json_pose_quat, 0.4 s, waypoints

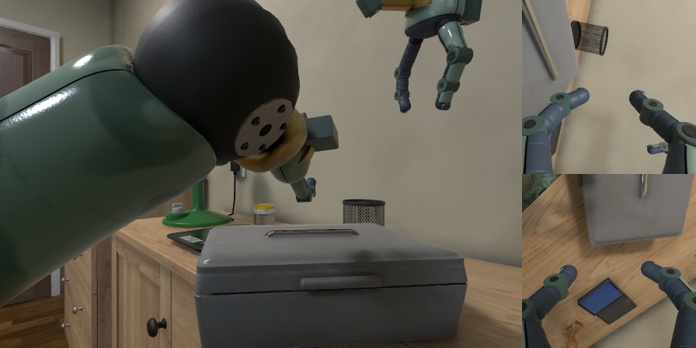R 212 -345 1022, 14 -10 -98, 82 -55 17, 41, tips 0 -26 97, 0 26 97. L 289 -275 963, 46 -87 -17, 17 -11 98, 26, tips 0 19 97, 0 -18 97. Head -40 0. Camera 106 -60 955, 76 -64 0, -64 -76 0
{"right": {"position": [0.212, -0.345, 1.022], "rotation": [0.077, 0.879, 0.469, 0.041], "gripper": 0.041, "thumb": [0.000, -0.026, 0.097], "index": [0.000, 0.026, 0.097]}, "left": {"position": [0.289, -0.275, 0.963], "rotation": [0.631, 0.734, 0.221, 0.122], "gripper": 0.026, "thumb": [0.000, 0.019, 0.097], "index": [0.000, -0.018, 0.097]}, "head": [-0.700, 0.001]}

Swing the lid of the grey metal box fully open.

{"right": {"position": [0.255, -0.341, 1.007], "rotation": [0.103, 0.810, 0.577, 0.020], "gripper": 0.050, "thumb": [0.000, -0.030, 0.097], "index": [0.000, 0.030, 0.097]}, "left": {"position": [0.273, -0.248, 0.954], "rotation": [0.608, 0.753, 0.163, 0.192], "gripper": 0.044, "thumb": [0.000, 0.028, 0.097], "index": [0.000, -0.027, 0.097]}}
